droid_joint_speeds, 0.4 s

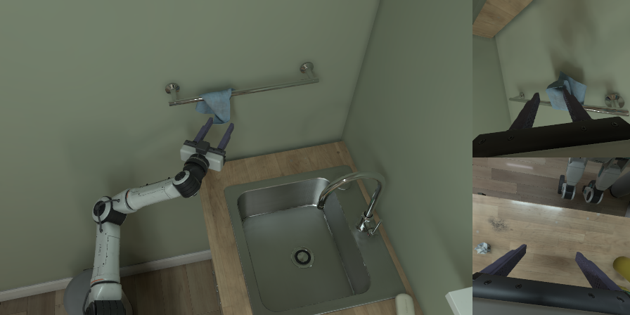R joints 128 34 -114 74 -60 98 -144, 516 -241 1041, 0 0 -100, 0 100 0, 128. L joints 150 82 -117 98 -154 80 -123, 473 706 1269, 54 84 -10, -84 54 0, 60. Torso joints 265. Camera 332 -223 2356, 12 59 -80, 98 -21 -1

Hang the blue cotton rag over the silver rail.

[0.00, 0.00, 0.00, 0.00, 0.00, 0.00, 0.00, 0.00, -0.17, 0.07, -0.01, 0.56, -0.13, 0.38, 0.36, 0.08, 0.000]
